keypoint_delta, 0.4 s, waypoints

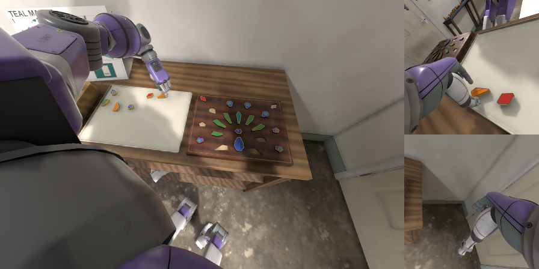R 477 176 -31, 0 100 0, 73 -1 68, 96, tips 15 -12 123, 21 106 124, 4 106 125, -13 107 122. L -190 478 493, 0 100 0, -65 0 76, 24, tips 15 -19 124, 15 -73 126, 7 -43 74, -10 -40 66. Base. Head 37 62. Camera 517, 0 88 47, 100 0 0

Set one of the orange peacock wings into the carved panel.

R500500500 L500511500507500491492500509t500494500i500511500m500500500r500500500 E499500
